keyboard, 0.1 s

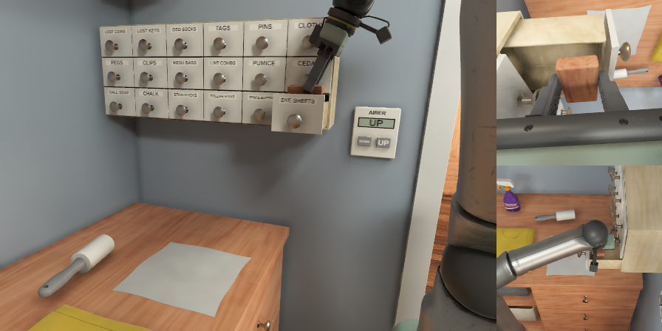R 138 -11 726, -36 92 19, -32 7 -94, 44. Camera 433, 1 23 97, 100 -3 0

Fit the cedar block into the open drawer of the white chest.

> a1 f9 w3 x10
